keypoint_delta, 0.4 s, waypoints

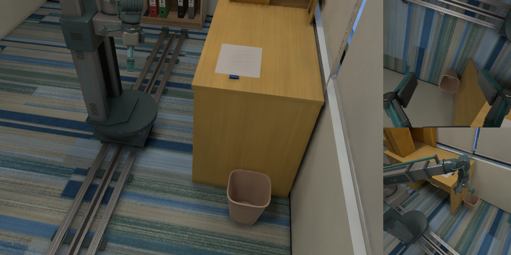R -216 683 1029, -11 98 -14, -14 12 98, 96. Base. Camera 1674, 1 70 72, 100 -1 0

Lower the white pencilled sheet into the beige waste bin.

R513503507505498495495502493
